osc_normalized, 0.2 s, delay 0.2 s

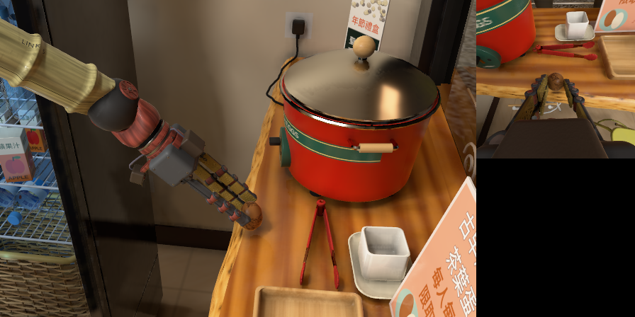R 407 -755 56, 6 -70 -71, -100 -9 1, 36. Camera -286 -849 649, 81 11 -57, 14 -99 0

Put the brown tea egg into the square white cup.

[-0.079, -0.284, 0.143, 0.000, 0.000, 0.000, 0.54]
